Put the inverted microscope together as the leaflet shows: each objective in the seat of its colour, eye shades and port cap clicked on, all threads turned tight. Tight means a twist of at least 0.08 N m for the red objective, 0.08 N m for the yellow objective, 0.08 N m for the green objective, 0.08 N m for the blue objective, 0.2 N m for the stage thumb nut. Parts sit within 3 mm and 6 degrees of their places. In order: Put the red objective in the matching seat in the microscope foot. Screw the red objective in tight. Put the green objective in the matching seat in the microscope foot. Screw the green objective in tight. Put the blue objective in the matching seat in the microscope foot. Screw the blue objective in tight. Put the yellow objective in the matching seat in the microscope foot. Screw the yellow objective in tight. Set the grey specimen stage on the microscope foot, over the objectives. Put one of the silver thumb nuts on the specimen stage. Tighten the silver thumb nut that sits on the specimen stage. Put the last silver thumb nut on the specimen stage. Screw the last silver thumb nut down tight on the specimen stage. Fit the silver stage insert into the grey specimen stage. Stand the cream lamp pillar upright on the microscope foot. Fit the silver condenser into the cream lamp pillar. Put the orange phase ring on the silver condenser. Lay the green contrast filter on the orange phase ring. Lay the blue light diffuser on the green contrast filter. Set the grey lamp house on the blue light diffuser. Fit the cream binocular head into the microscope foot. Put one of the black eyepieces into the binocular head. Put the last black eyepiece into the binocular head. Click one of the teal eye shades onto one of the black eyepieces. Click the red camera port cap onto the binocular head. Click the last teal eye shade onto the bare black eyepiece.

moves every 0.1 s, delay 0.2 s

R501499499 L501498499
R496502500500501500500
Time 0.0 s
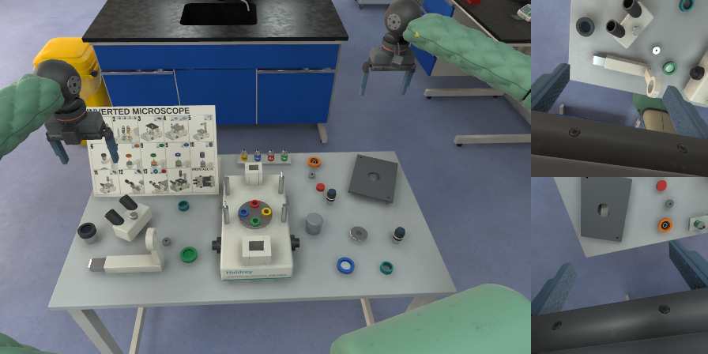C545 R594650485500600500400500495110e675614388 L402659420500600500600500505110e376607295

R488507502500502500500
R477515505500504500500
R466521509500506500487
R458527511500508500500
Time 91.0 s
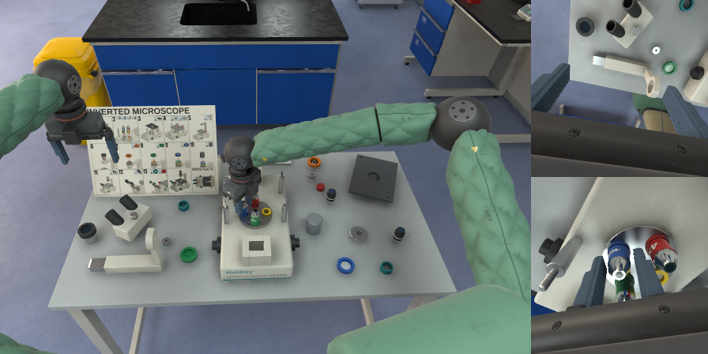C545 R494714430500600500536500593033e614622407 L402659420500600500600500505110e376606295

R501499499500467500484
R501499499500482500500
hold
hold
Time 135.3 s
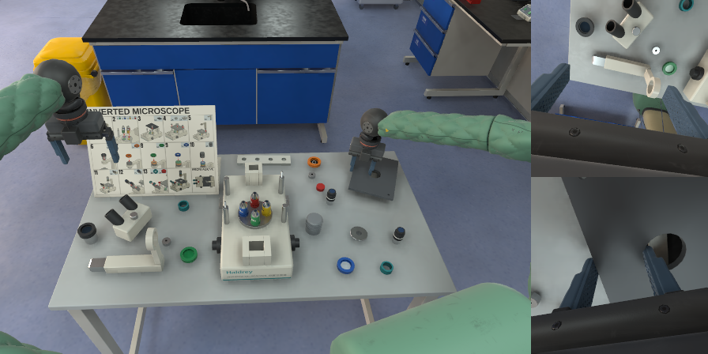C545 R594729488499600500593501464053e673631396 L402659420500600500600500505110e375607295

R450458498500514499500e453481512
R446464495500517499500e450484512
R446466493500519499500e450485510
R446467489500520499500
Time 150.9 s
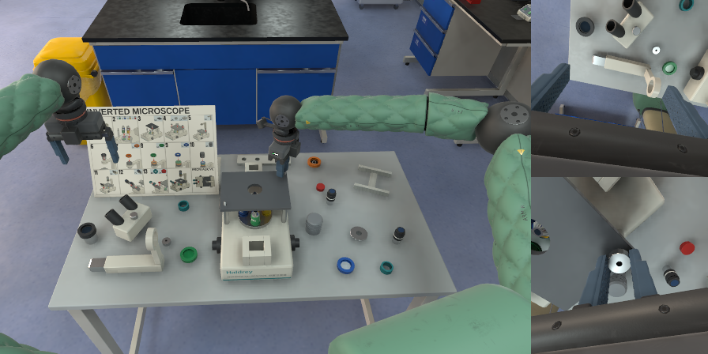C545 R523700454500600500546500589024e638622405 L402659420500600500600500505110e376606295

R501499499500542500500
R501499499500551500500
R501499499501555500500e484486496
R501499499501557499500
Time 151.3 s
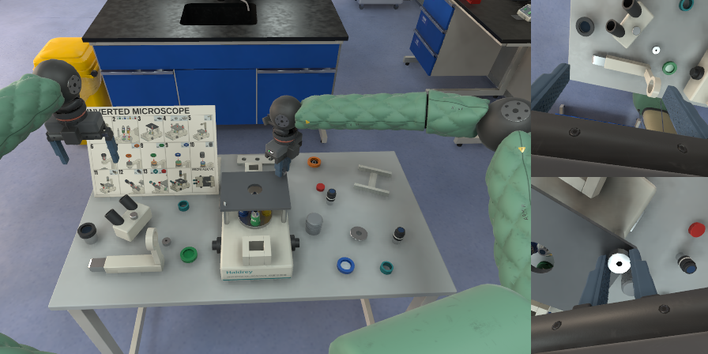C545 R522700453500600500580500560024e636616403 L402659420500600500600500505110e376606295

R501499499500557500500
R501499499500557500500e482484495
R501499500500556500500
R501499500500556499500
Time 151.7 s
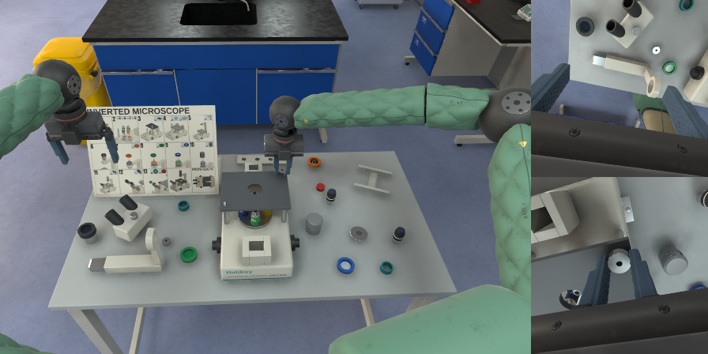C545 R522700453500600500596500472024e632607400 L402659420500600500600500505110e376606295

R501499500500557499500
R501499500501557500500e476482491
R501499500501556500500
R501499500500554500500
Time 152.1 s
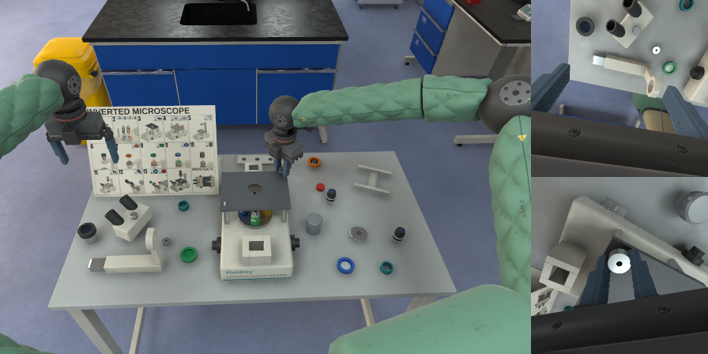C545 R522700453500600500554500416024e626598395 L402659420500600500600500505110e376606295

R501499500500545500500
R501499499500534499510
R502499499500518500500
hold
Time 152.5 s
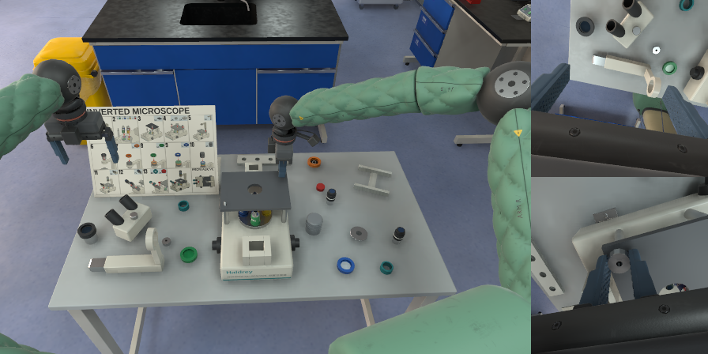C545 R522700454500600500486500401023e619590391 L402659420500600500600500505110e376606296

hold
R501498499500498499500
R501497499500487500500
R501497498500474500500
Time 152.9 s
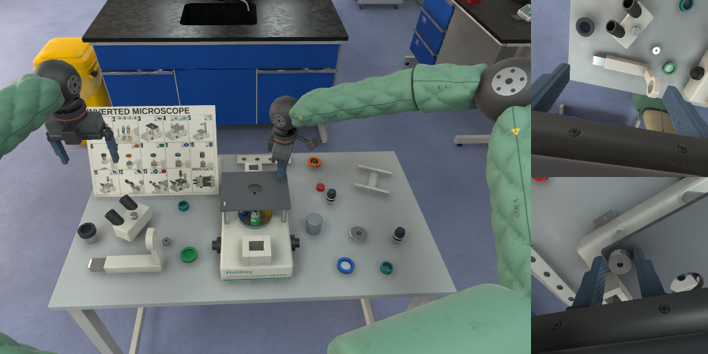C545 R522701454500600500476500403033e619590390 L402659420500600500600500505110e376606295

R502498499500460500500
R502498499500450500500
R502499499500447501500e509527516
R501499499500446500500
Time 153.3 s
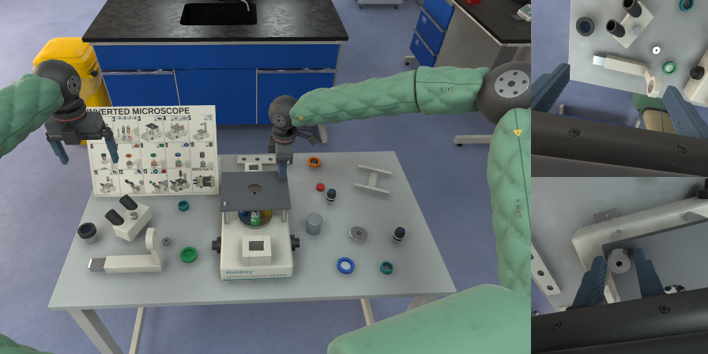C545 R522700454500600500520500402033e625596394 L402659420500600500600500505110e376606295

R500498499500445500500
R500498499500445500500
R501499499500445501500
R502499499500445501500
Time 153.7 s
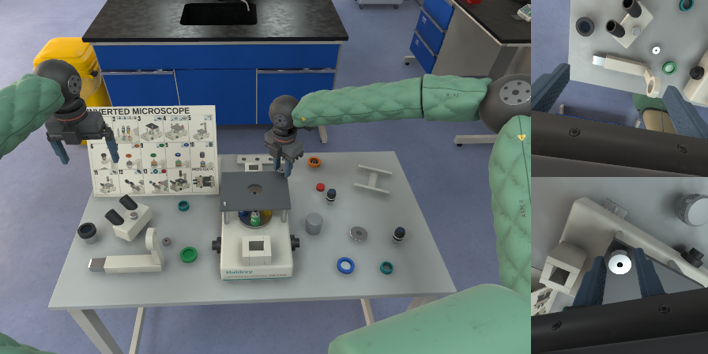C545 R522700454500600500583499444033e630605399 L402659420500600500600500505110e376606295

R501499499500446500500e502524511
R501499498500445500500
R500499498500445500500
R501498499500445500500e500523510
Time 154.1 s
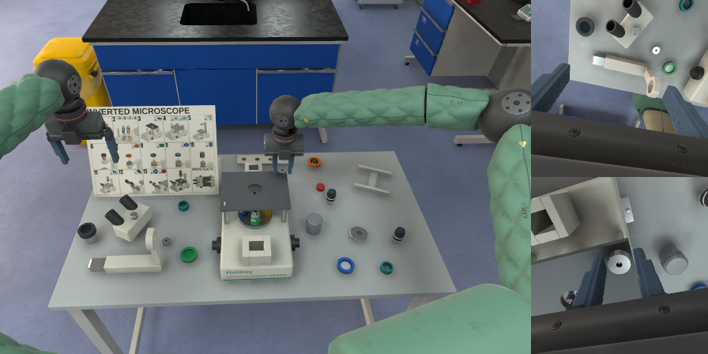C545 R522700454500600500595500531033e635614402 L402659420500600500600500505110e376606295

R501499499500446500500
R501498499500445500500
R502500499500446500500e499522508
R501498499500445500500
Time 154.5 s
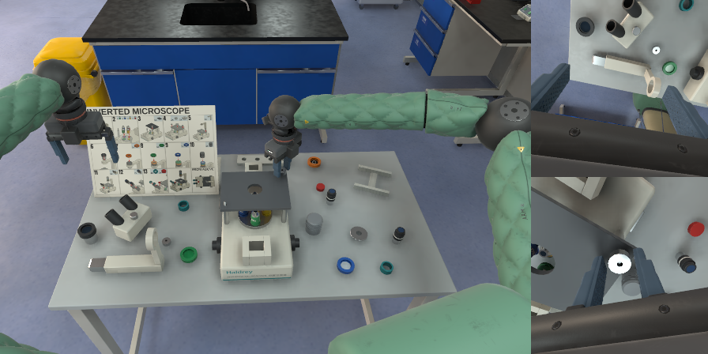C545 R522700454501600500553500585033e638622405 L402659420500600500600500505110e376606295

R501498498499445500500
R501499499499446500500e495520507
R501499499500446500500
R501498499500446501500
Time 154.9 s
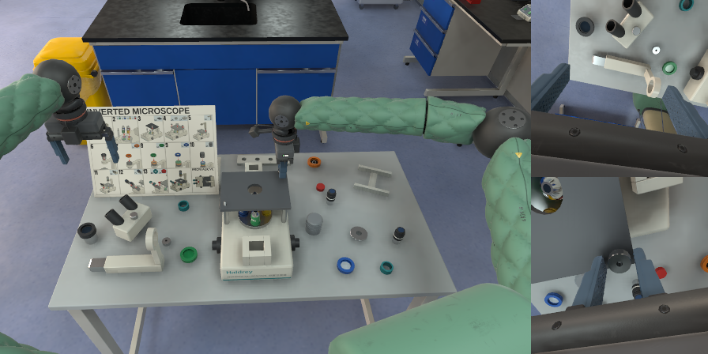C545 R522700454501600500467500594033e640628407 L402659420500600500600500505110e376606295

R501499499500445500500e496518506
R501499499500445500500
R501499499500445500500
R502499499499446500500e494516505
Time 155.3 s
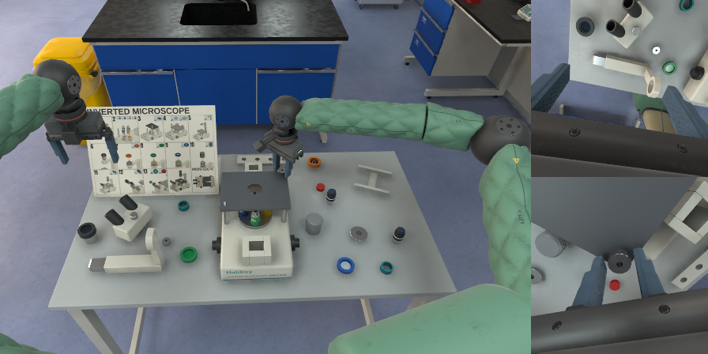C545 R522700454500600500414500551033e641634408 L402659420500600500600500505110e376606295

R501498499500446500500
R501498499500445500500
R501499499500446500500e494514504
R501499499500447500500
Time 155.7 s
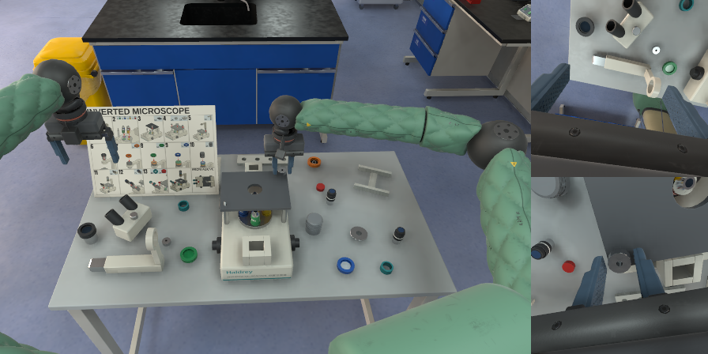C545 R522700454500600500403500475033e642639410 L402659420500600500600500505110e376606295

R501498499500456500500
R501499499500468500480
R501498499500482500500
hold
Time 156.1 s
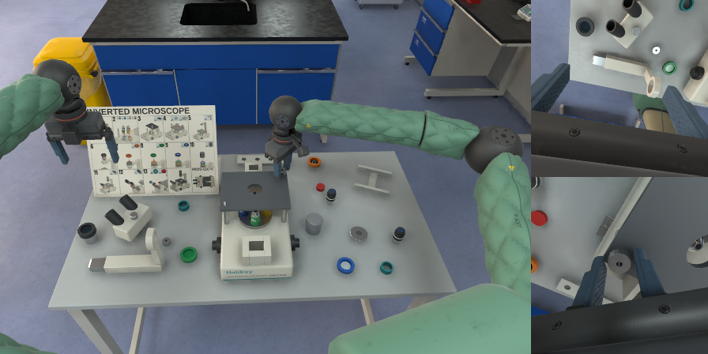C545 R522700454500600500441500419033e642642410 L402659420500600500600500505110e376606295

hold
hold
hold
hold
hold
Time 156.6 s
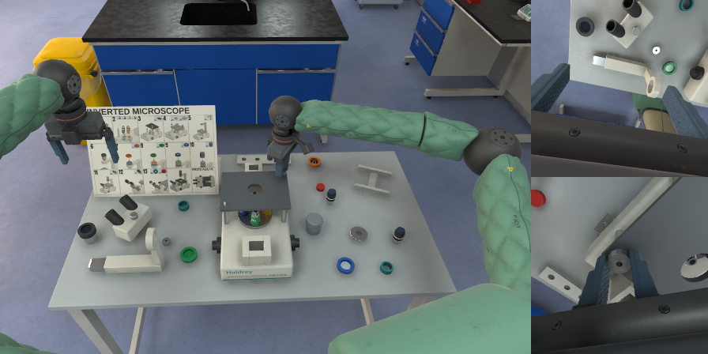C545 R522700454500600500450500413025e642643410 L402659420500600500600500505110e376606295

hold
R502497499
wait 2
R502497499500513500500
R502497499500527500500e493495500
R502497498500540500500
R502497498500550500500
R502497498500554500500
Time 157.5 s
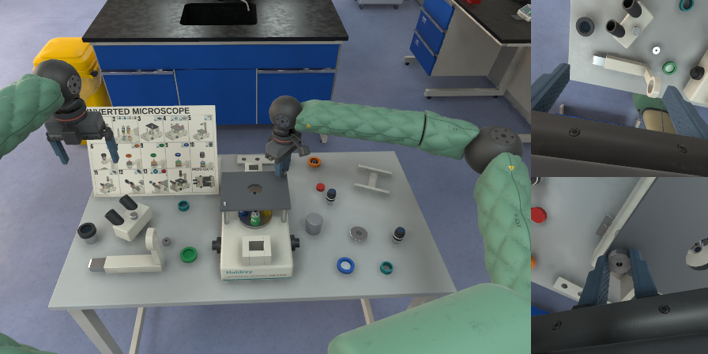C545 R522700454500600500419500442025e642640410 L402659420500600500600500505110e376606295

R501497498500556500500e491492500
R501497498500556500500
R501497498500557500500
R502497498500556500500e491492499
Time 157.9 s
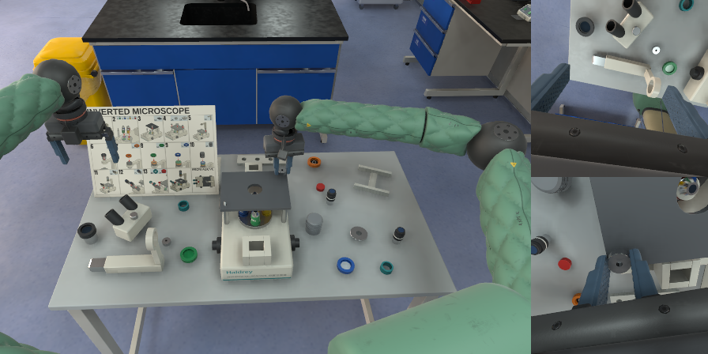C545 R522700454500600500400500507025e641636409 L402659420500600500600500505110e376606295

R502497498500555500500
R501497498500554499500
R501497499500555499500e489490499
R501497499500555500500
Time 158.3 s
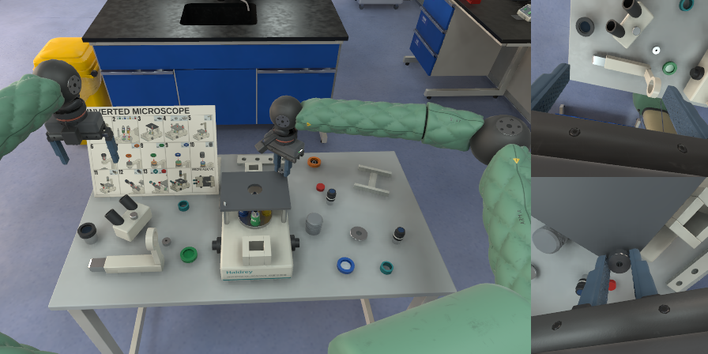C545 R522700454500600500436500577025e641631408 L402659420500600500600500505110e376606295

R501497499501556500500
R501497499501556500500e489488498
R501497499500555500500
R501497499500556500500
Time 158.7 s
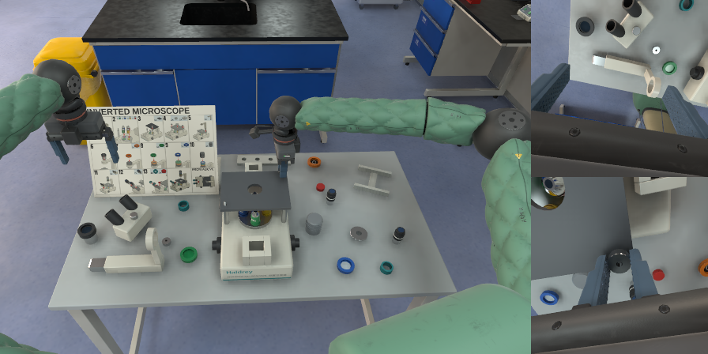C545 R523700454500600500509500600025e639625406 L402659420500600500600500505110e376606295

R501497499501555500500e486487497
R501497499501555500500
R501497499501554500500
R501497499500555500500e485485496
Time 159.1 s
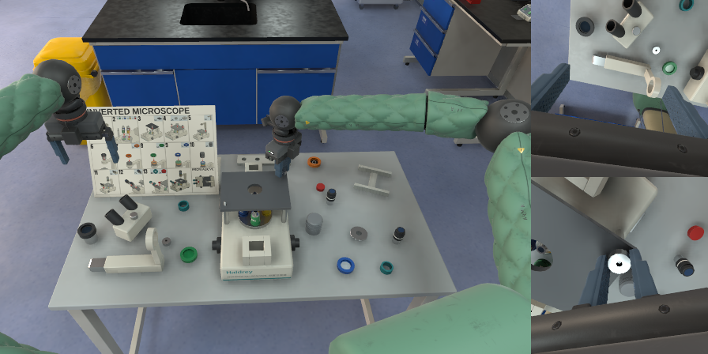C545 R522700454500600500579500562025e637618404 L402659420500600500600500505110e376606295

R501497499500555500500
R501497499501554499500
R502497499501554499500
R502497499500555500500e481483493
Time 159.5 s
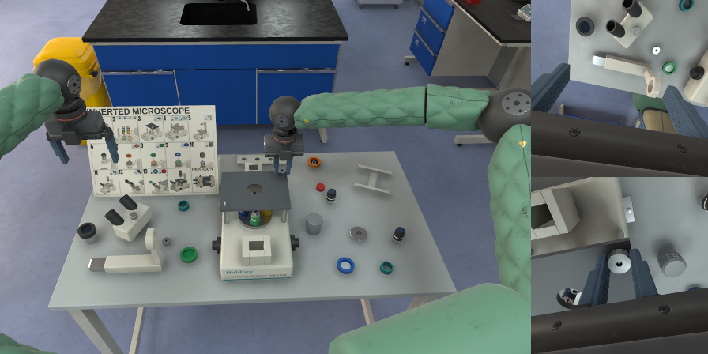C545 R522700453500600500599500488025e633610401 L402659420500600500600500505110e376606295

R502497499500556500500
R502497499500554499500
R502497499500554499500
R502497499500555499500
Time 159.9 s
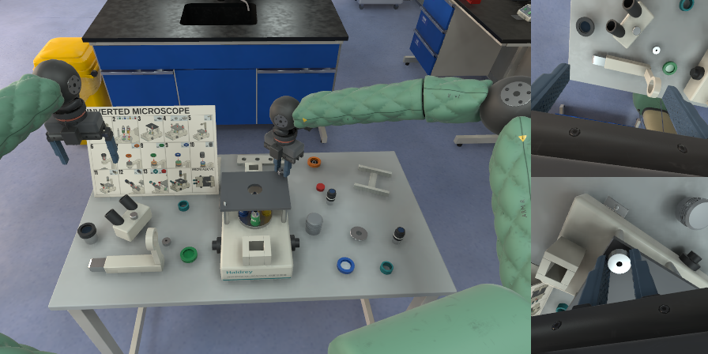C545 R522700454500600500560500420025e628601397 L402659420500600500600500505110e376606295

R502497499500554499500
R502497499500544499500
R502497499500532499510
R502497499500517500509
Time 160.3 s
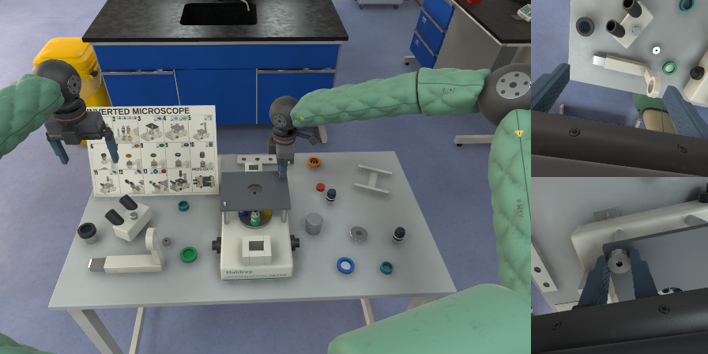C545 R522700454500600500486500401025e621592392 L402659420500600500600500505110e376606295

R502497499500507500500
hold
R501498499500497499500
R501499499500486500500
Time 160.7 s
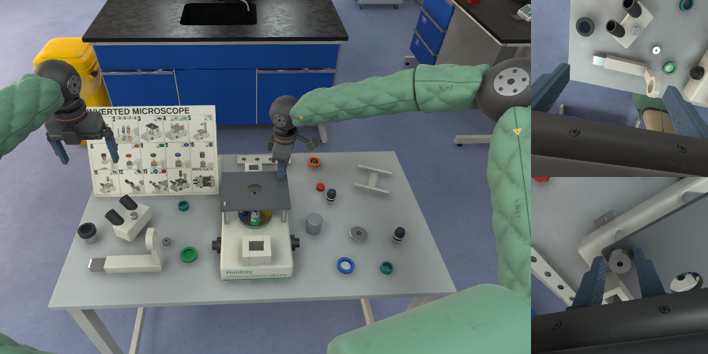C545 R523700454500600500476500403034e620590390 L402659420500600500600500505110e376606295

R500499499500474500500
R502499499500460500500
R502498499500450500500
R502499499500446500500
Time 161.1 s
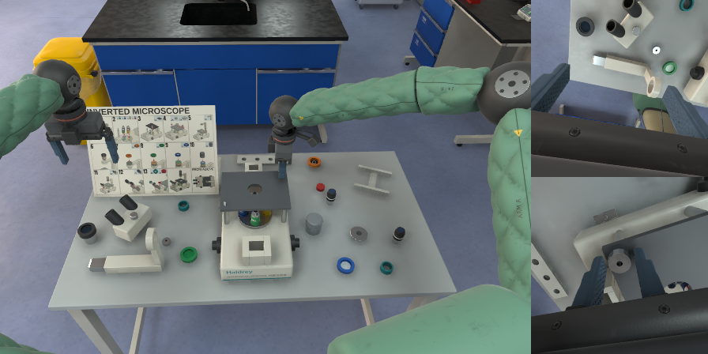C545 R522700454500600500510500401034e623594393 L402659420500600500600500505110e376606295

R501499499500446500500e507527515
R501499499500445500500
R501499498500446500500
R501498499500446500500
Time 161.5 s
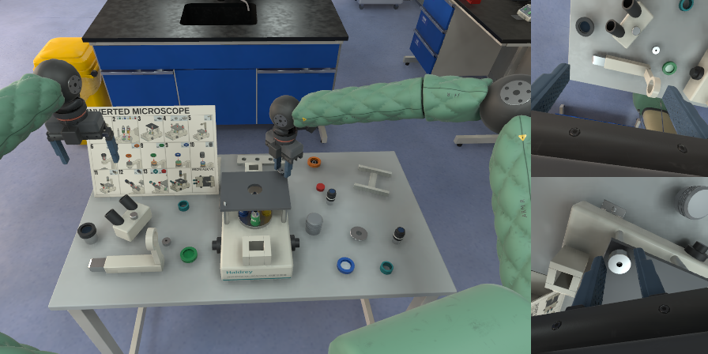C545 R523700454500600500578500438034e630604398 L402659420500600500600500505110e376606295

R501498499500446500500e503525512
R501499499500446500500
R501499499500445500500
R501499499499445500500e501524510
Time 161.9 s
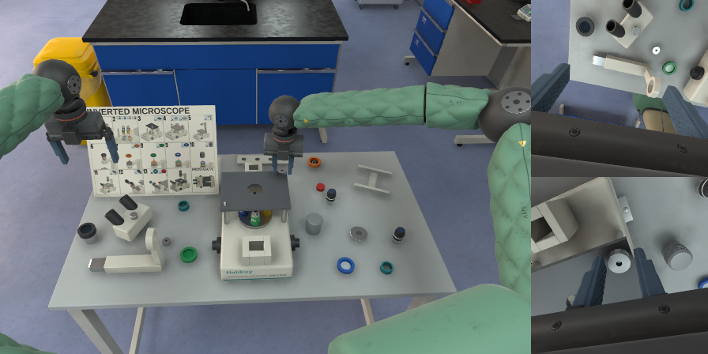C545 R522700454500600500599500512034e635612402 L402659420500600500600500505110e376606295

R501499499499445500500
R501498499500446500500
R501499498500445501500
R501498499500445501500e499521508
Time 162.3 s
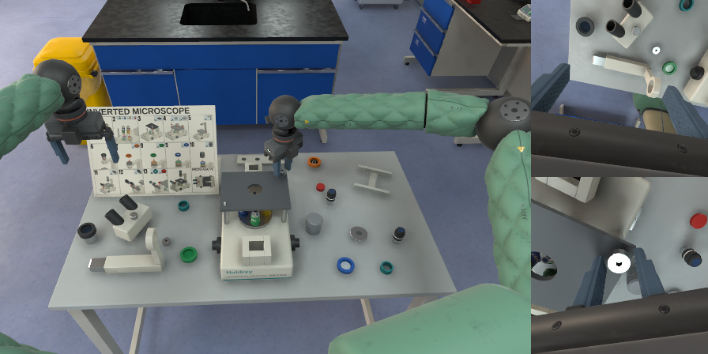C545 R522700454501600500553500584034e637620405 L402659420500600500600500505110e376606295

R501499499500445500500
R501498499500446500500
R501499498500446500500e496520507
R501499499500446500500
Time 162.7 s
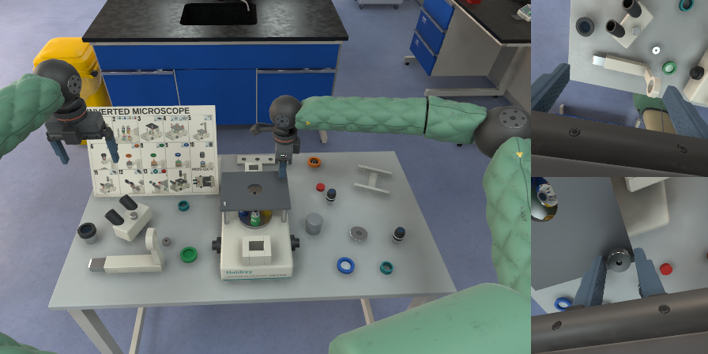C545 R522700454500600500486500599034e640627407 L402659420500600500600500505110e376606295

R501499499500445500500
R502499499499445500500e495516505
R501498499500445500500
R501498499500445500500
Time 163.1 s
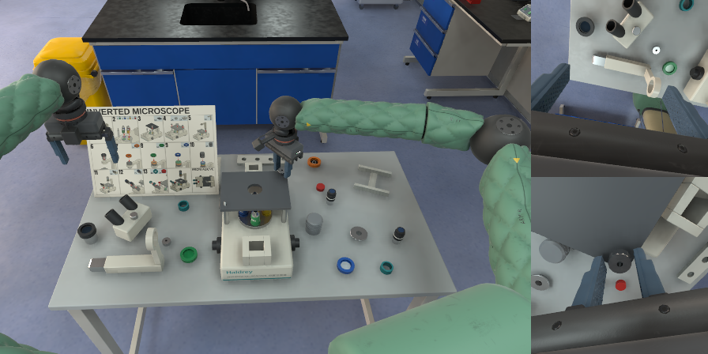C545 R523700454500600500420500560034e641633408 L402659420500600500600500505110e376606295

R501499499500444500500
R501499499500446500500e493515505
R501499499500446500500
R501498499500445500500
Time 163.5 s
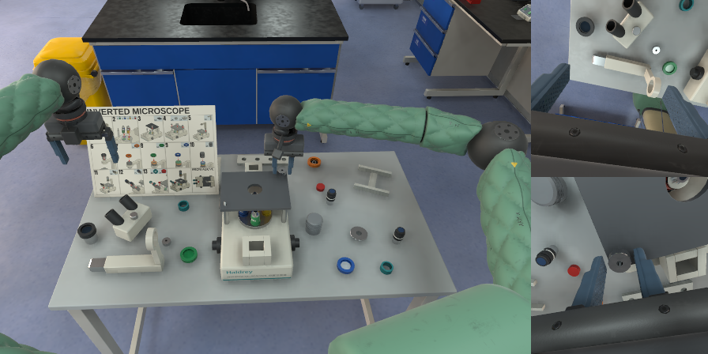C545 R522700454500600500401500484034e642638409 L402659420500600500600500505110e376606295

R501498499500446500500e493513504
R501499499500457500500
R501498498500468500480
R501499498500483500500
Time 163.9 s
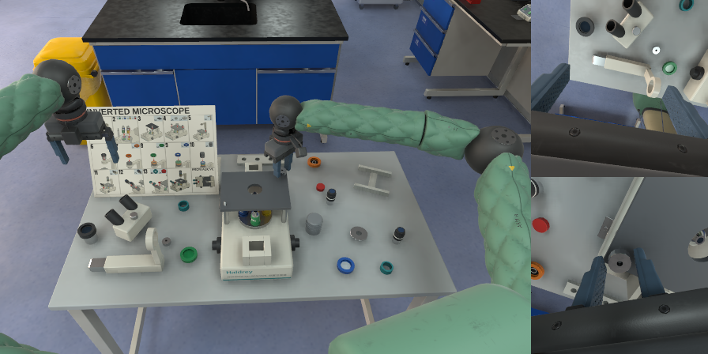C545 R523700454500600500442500419034e642642410 L402659420500600500600500505110e376606295

R501498499500494500500
hold
hold
hold
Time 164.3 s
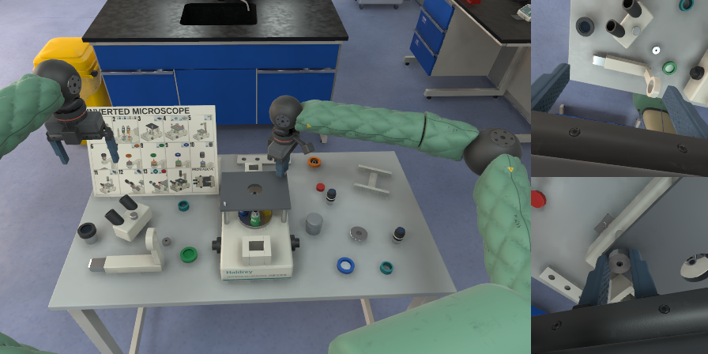C545 R523700454500600500450500413024e642643410 L402659420500600500600500505110e376606295

hold
R501499499500513500500
R501499499500527500500
R501499499500541500500e493495500
R501499499500549500500
R501499499501554500500
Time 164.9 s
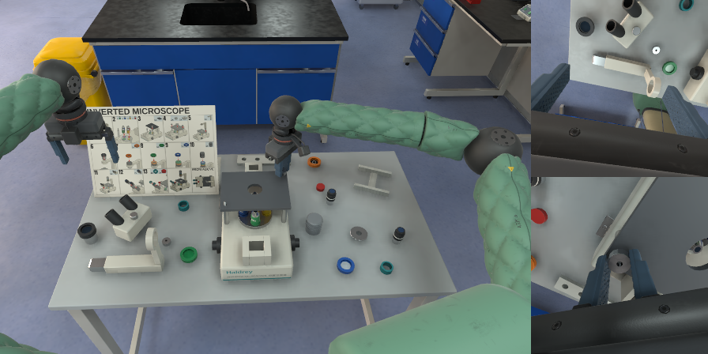C545 R523700454500600500424500435024e642641410 L402659420500600500600500505110e376606295

R501499499501555500500
R501499499500555500500e491493500
R501499499500556500500
R501499499501555500500
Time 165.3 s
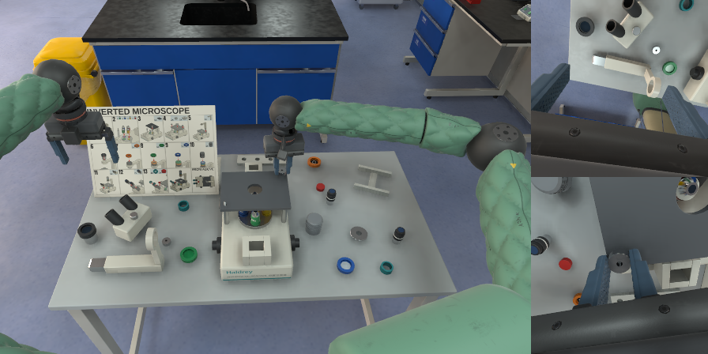C545 R522700454500600500400500508024e641637409 L402659420500600500600500505110e376606295

R501499499501555500500e492491499
R501499499500555500500
R501499499500554500500
R501499499501555500500e491490498
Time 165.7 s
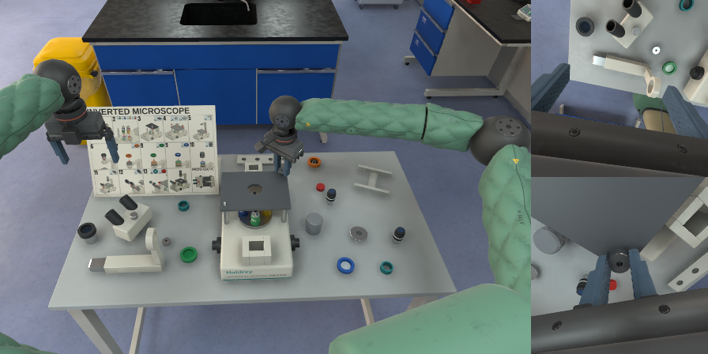C545 R522700454500600500436500577023e640632408 L402659420500600500600500505110e376606295

R502499499501556500500
R502499499500555500500
R502499499500555500500e489489498
R501499499501555500500
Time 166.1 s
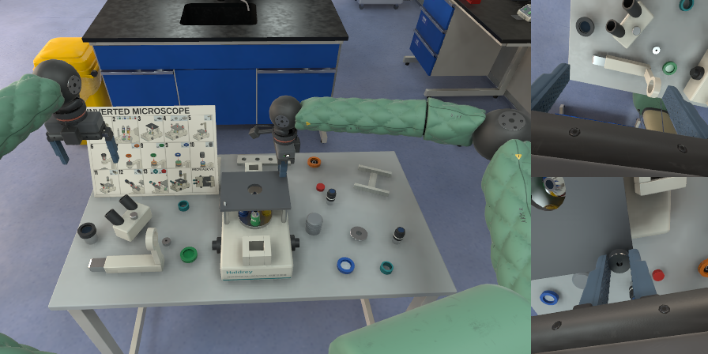C545 R522700454500600500511500599023e639626406 L402659420500600500600500505110e376606295

R501499499500555500500
R501499499500555500500e487487497
R502499499500555499500
R502499499500555499500
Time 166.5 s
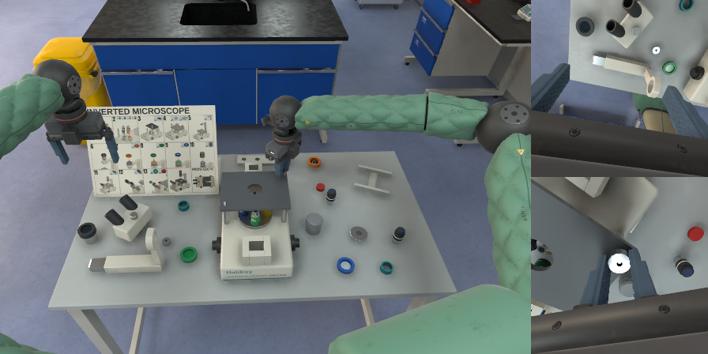C545 R522700454500600500578500562023e637619404 L402659420500600500600500505110e376606295

R502499499500555499500
R501499499500555499500
R501499499500554499500e482485495
R501499499501555499500
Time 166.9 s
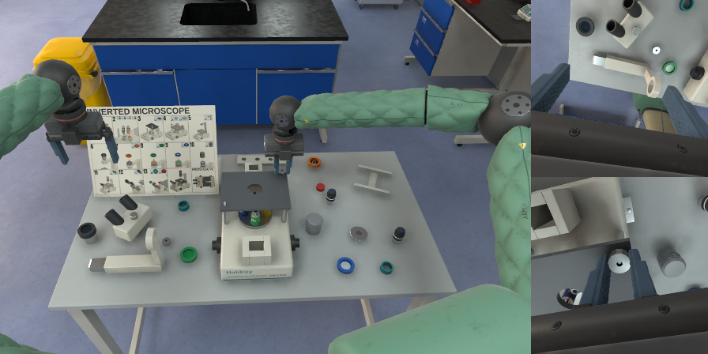C545 R522700454500600500598500478023e634612401 L402659420500600500600500505110e376606295

R501499499501556499500
R501499499500554499500
R501499499500555500500e478483492
R501499499500555500500
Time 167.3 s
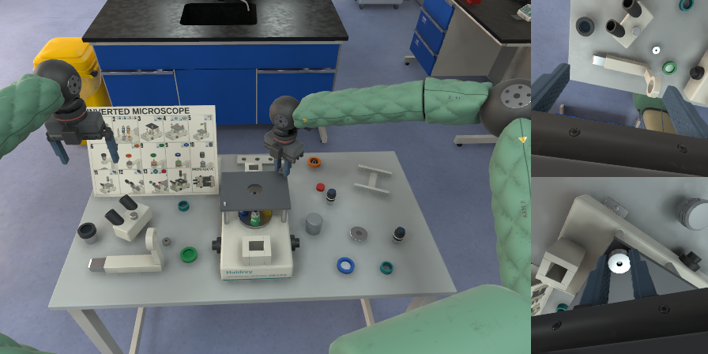C545 R522700454500600500561500421023e629603398 L402659420500600500600500505110e376606295

R501499499500553500500
R501499499500543500500
R501499499500532499510
R501499499500517499500
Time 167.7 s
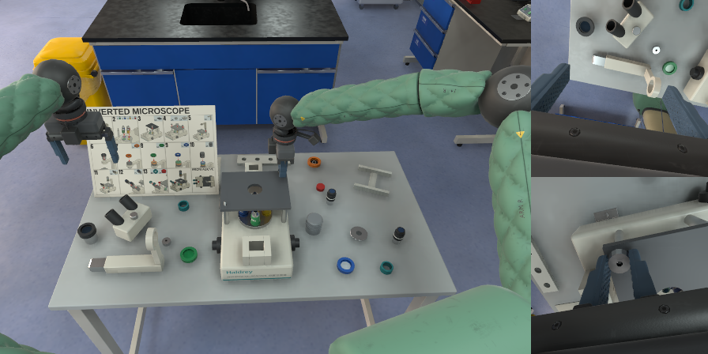C545 R522700454500600500491500400023e623594393 L402659420500600500600500505110e376606295

hold
R502497499
R502497498501498500500
R502498498500487501500
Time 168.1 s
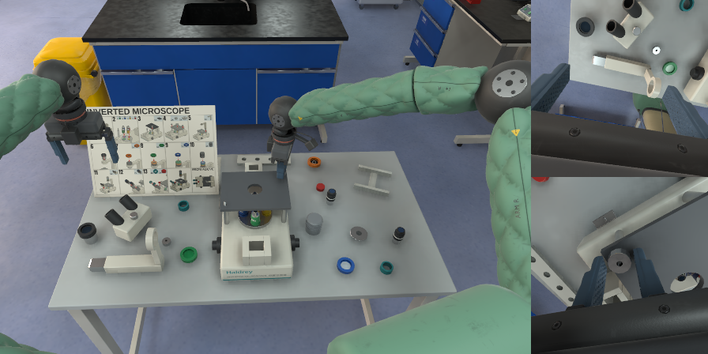C545 R522701454500600500476500403033e620592391 L402659420500600500600500505110e376606295

R501498499500474501500
R502499500500460500500
R501499500500451500500
R501499499500445500500
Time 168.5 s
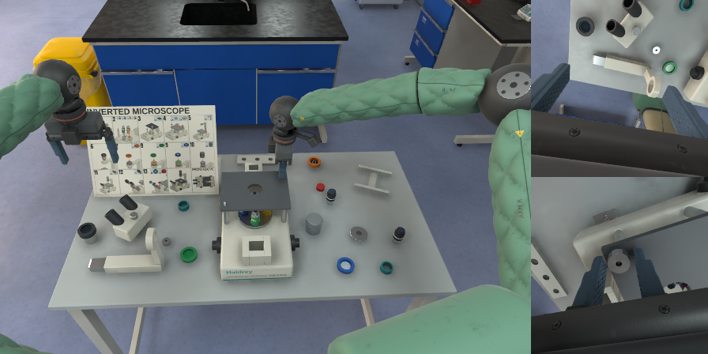C545 R522700453500600500520500402033e625596394 L402659420500600500600500505110e376606295

R501499499500446500500e507527515
R501499498500444500500
R501498498500444500500
R501499499500445500500
